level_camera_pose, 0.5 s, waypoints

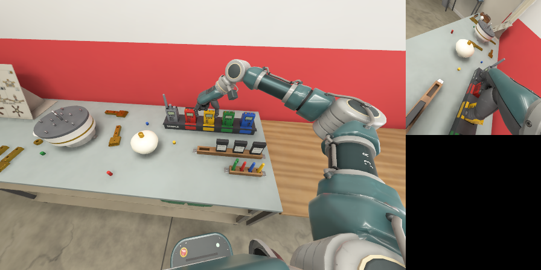R 15 410 456, 0 100 1, -100 0 10, 44, tips 15 6 124, 15 87 125, 6 44 72, -10 41 63, -22 40 56. Base. Head -9 50. Camera 1376, 0 77 64, 100 0 0
R504602364500600501400500510044t500500500i500500500m500500500r500500500l500500500 B500500500 E500500

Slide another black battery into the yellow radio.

R521609341500600500401500511044m499499501r500500503l501500503
